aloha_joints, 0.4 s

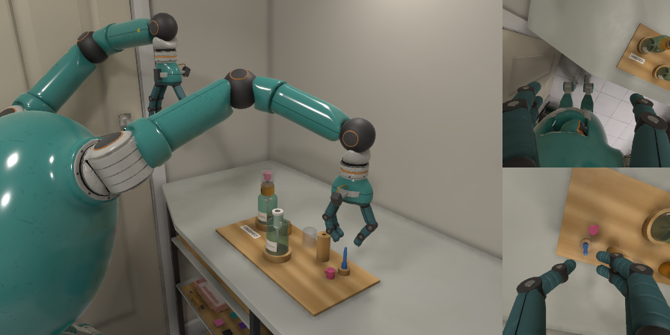R joints 136 39 117 89 65 73 -1, 395 -597 101, -1 1 -100, 0 100 1, 29, tips 0 -24 145, 12 23 147, -12 23 147. L joints 153 37 -78 89 -51 96 -2, 366 -65 320, 0 0 -100, 0 -100 0, 126, tips 0 75 145, 12 -74 147, -12 -74 147. Torso joints 384. Camera -326 -880 533, 75 57 -33, 61 -80 -1
[2.676, 0.651, -1.370, 1.558, -0.895, 1.682, -0.030, 1.00, 0.000, 0.075, 0.145, 0.012, -0.074, 0.147, -0.012, -0.074, 0.147, 2.381, 0.677, 2.042, 1.560, 1.136, 1.279, -0.022, 0.23, 0.000, -0.024, 0.145, 0.012, 0.023, 0.147, -0.012, 0.023, 0.147, 0.384]

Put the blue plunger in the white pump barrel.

[2.676, 0.651, -1.370, 1.558, -0.895, 1.682, -0.030, 1.00, 0.000, 0.075, 0.145, 0.012, -0.074, 0.147, -0.012, -0.074, 0.147, 2.360, 0.682, 2.065, 1.567, 1.155, 1.256, -0.036, 0.16, 0.000, -0.020, 0.145, 0.012, 0.017, 0.147, -0.012, 0.018, 0.147, 0.384]
